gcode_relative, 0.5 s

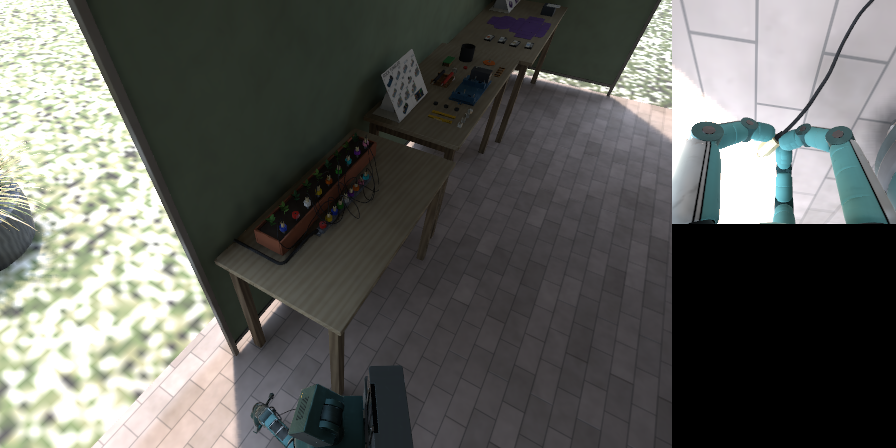R 379 -269 121, 9 6 -99, -57 82 -1, 5, tips 0 -20 138, 3 2 135, -8 5 134. Base. Camera 10 319 2154, 0 -68 -73, -100 2 -1

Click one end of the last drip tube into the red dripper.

G91 G1 X-0.1 Y0.1 Z44.1 A0.0 B0.0 C0.0 S14.6
